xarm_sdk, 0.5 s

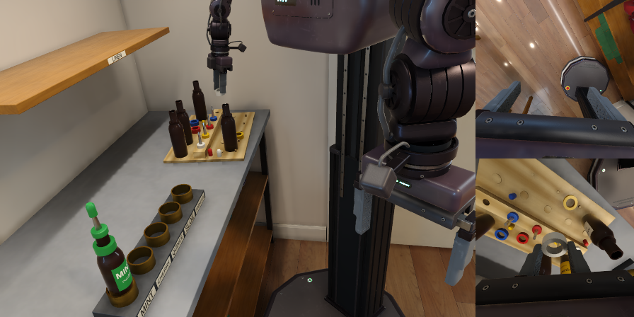R -27 -573 209, 16 -3 -99, 15 99 -1, 41. L 335 366 297, 0 0 -100, 0 -100 0, 110. Base. Camera 679 529 637, -49 -72 -49, -79 61 -11
right.set_servo_cartesian([-27.5, -572.8, 209.4, -179.6, 9.2, 171.2])
right.set_gripper_position(314)
left.set_servo_cartesian([334.7, 365.5, 296.8, 180.0, 0.1, 0.0])
left.set_gripper_position(850)
base.move(0.0, 0.0, 0.0)

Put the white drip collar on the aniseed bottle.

right.set_servo_cartesian([32.2, -471.7, 229.1, -179.9, -3.4, 200.0])
right.set_gripper_position(236)
left.set_servo_cartesian([336.4, 365.7, 296.2, 180.0, 0.1, 0.0])
